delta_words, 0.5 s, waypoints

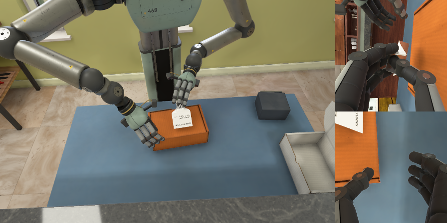R -87 720 486, 54 82 -18, 15 -30 -94, 56, tips 0 -38 145, 23 36 147, 0 36 147, -23 37 147. L 10 695 627, -31 13 -94, -2 99 14, 0, tips 0 5 143, 23 2 143, 0 -8 147, -23 -2 145. Base. Camera 858, -4 77 64, 100 6 0

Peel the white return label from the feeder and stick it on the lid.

R right 1 tipaway 0 close 1t500501500i500500500m500500500r500500500 L left 18 down 2 near 4 tipaway 0t500490495i500500500m500517492r500500500 B500500500
